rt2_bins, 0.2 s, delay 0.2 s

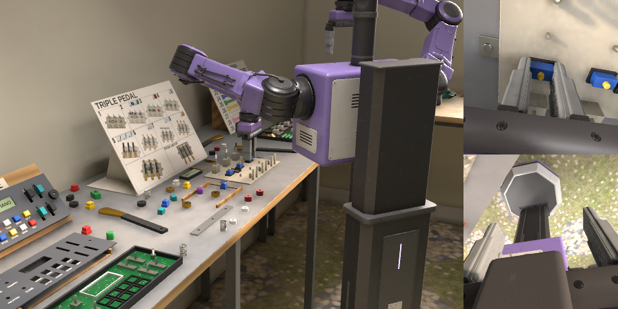R 332 -131 386, 0 0 -100, 0 -100 0, 94. L 453 146 27, 0 0 -100, -65 76 0, 25. Base. Camera -1207 917 597, 88 -37 -30, -39 -92 0

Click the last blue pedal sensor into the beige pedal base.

0 128 128 128 128 128 128 0 129 128 138 128 128 128 217 128 128 128
